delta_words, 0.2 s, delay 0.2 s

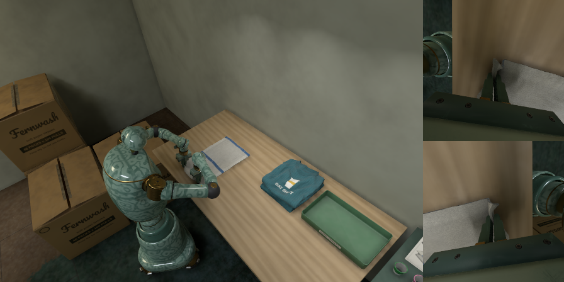R -297 1402 1142, -18 98 -12, -79 -21 -58, 5. L -415 1408 1308, -18 98 -12, 80 21 57, 5. Base. Camera 1428, -10 67 74, 99 14 0

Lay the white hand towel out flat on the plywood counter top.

R left 1 near 3 tipnear 1 close 1 L left 1 up 5 near 1 tipnear 1 tipleft 1 close 1 B500500500
